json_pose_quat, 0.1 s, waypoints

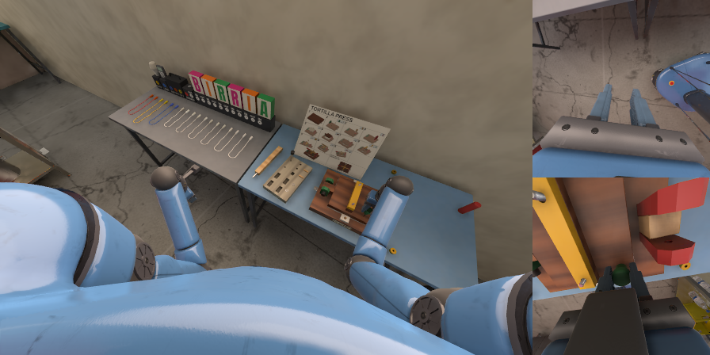R 472 -397 112, 0 0 -100, -37 -93 0, 30. L 382 382 198, 21 11 -97, -58 -79 -22, 34. Base. Camera 99 11 870, 53 8 -84, 16 -99 0
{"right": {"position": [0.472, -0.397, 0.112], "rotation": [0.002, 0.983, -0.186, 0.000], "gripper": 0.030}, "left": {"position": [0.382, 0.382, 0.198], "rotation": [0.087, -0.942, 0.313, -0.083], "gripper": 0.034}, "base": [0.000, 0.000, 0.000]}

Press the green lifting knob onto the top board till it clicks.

{"right": {"position": [0.464, -0.395, 0.108], "gripper": 0.000}}
